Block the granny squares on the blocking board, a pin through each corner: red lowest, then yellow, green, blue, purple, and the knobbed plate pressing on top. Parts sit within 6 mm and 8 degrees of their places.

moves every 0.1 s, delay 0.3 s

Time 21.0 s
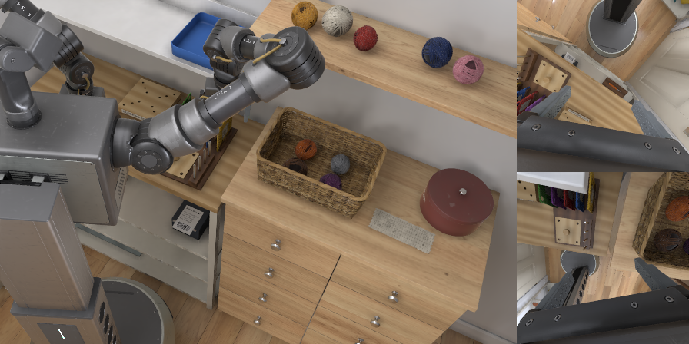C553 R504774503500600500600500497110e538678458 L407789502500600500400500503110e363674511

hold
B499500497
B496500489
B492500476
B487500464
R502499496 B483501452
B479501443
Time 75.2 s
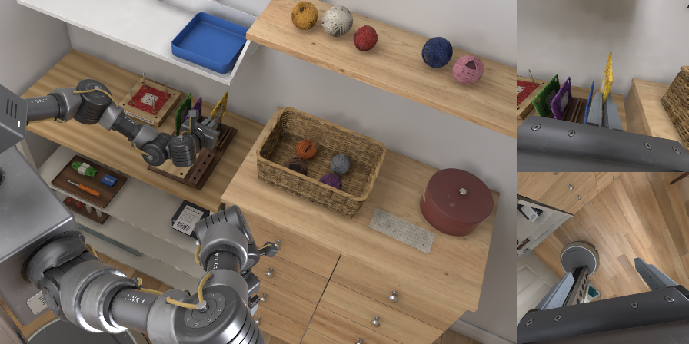C553 R513774368500600501568501427110e505678312 L495808533536531588591507460005e408774509

L452507536512500529500
L453513536512500529500e474492518
L454516536512499528500e477494515
L455518536512499528500e478495513
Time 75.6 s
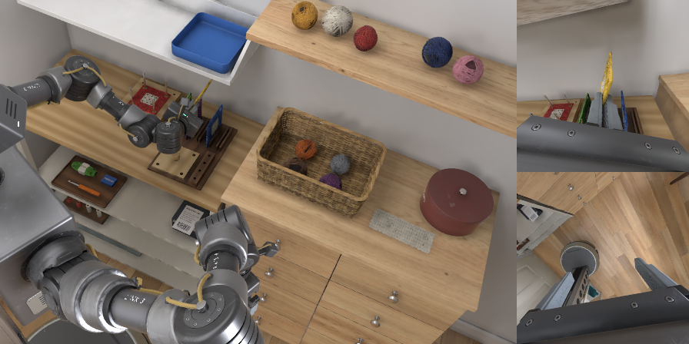C553 R513774368500600501568500427110e505678312 L478803544526527593583542464005e400763521

L456519534511500528500e479497510
L457520534511500528500e481498509
L457522534512500528500
L458522533512500528500
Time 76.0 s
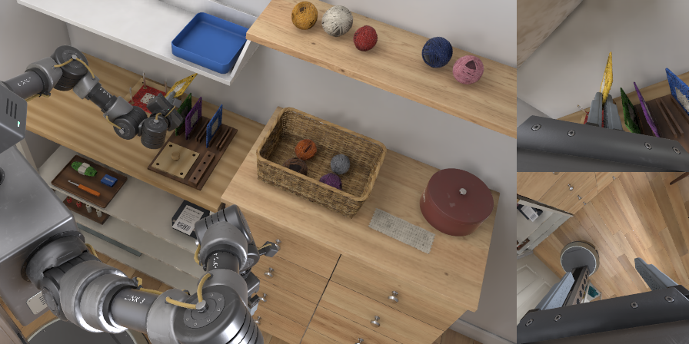C553 R513774368500600501568500427110e505678312 L460809558516520597561575474005e390761528

L462523530511500527500
L466522527510499525500
L473520521508499520500
L481515514506500515500
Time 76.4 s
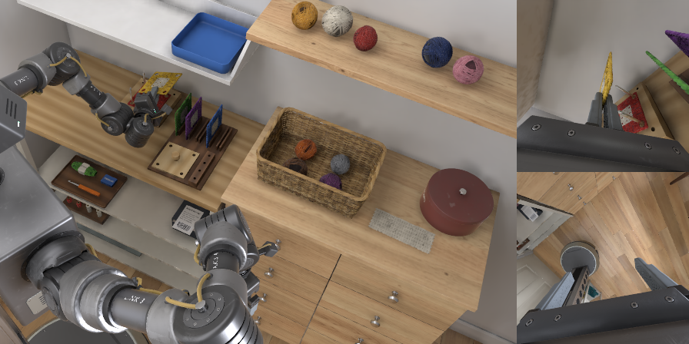C553 R513774368500600500568500427110e505678312 L444818571511509599528595488005e383760531

L489509508503500509500
L494505504502500505500
hold
L499501500
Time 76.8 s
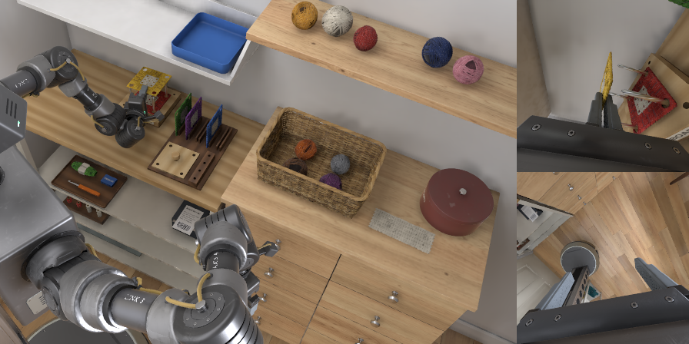C553 R513774368500600500568500427110e505678312 L434825579510501600503600499005e381763531

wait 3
L499504500
L499509500
L499515500
L500518500499500501500
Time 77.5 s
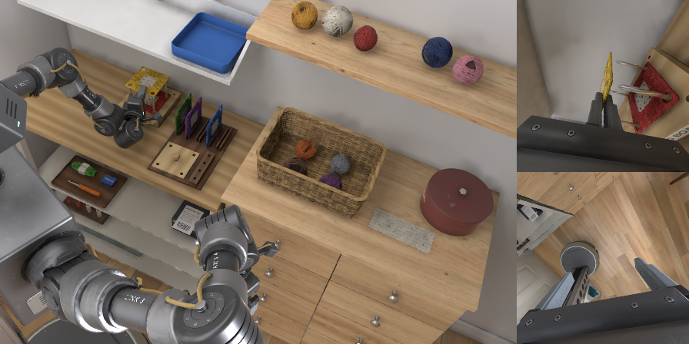C553 R513774368500600500568500427110e505678312 L433826579510500600500600500005e381764530

L500521500496500502500
L501524499493500503500
L500523500491500503500
L500522500491500504500
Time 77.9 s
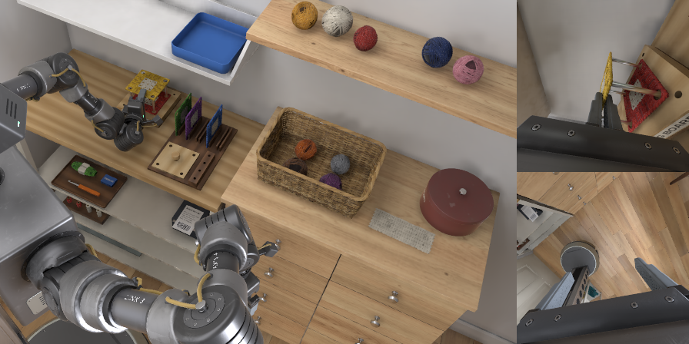C553 R513774368500600500568500427110e505678312 L433831580509500600500600500005e382768529

L499515501493500503500
L499509500496500502500
L500503500
hold
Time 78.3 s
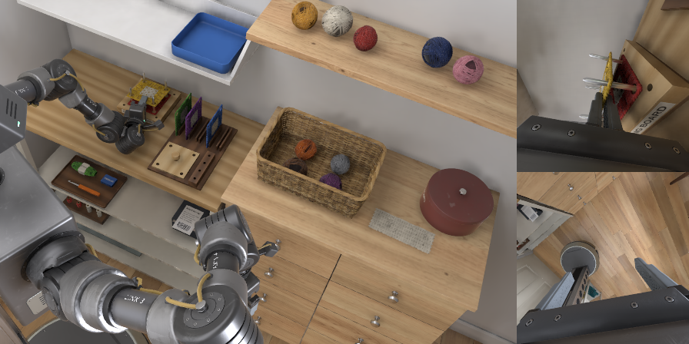C553 R513774368500600500568500427110e505678312 L433839580509511599495599489005e379773527

hold
hold
L500500500500500500510
L500500500500500500508
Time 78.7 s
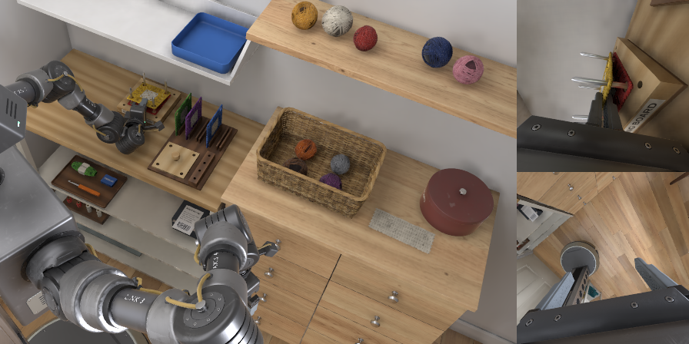C553 R513774368500600501568500427110e505678312 L433842580509515599494599486005e378774527

hold
hold
L500500498
L499499493
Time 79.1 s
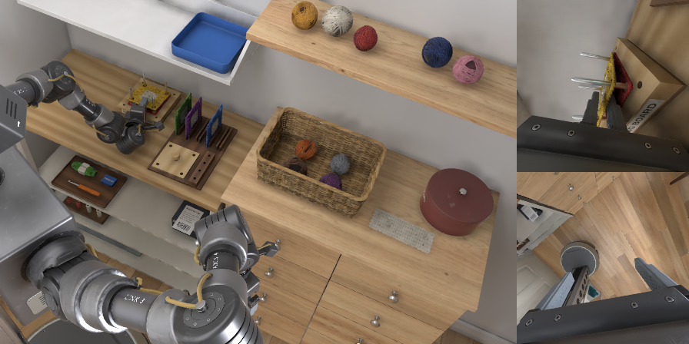C553 R513774368500600500568500427110e505678312 L433842580509515599494599486015e378774527

L498498486
L498496478500500499500
L499495471499500497511
L504495471497499491500
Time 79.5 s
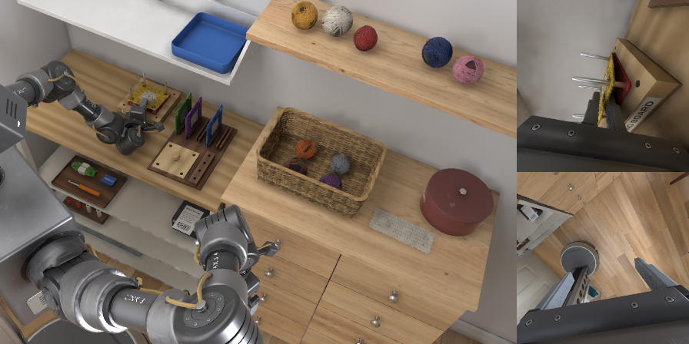C553 R513774368500600500568500427110e505678312 L433842578509515599494599486013e378774527

L508495474494498483500
L513495480492498476500
L516496484491498473500
L518496486491497471500
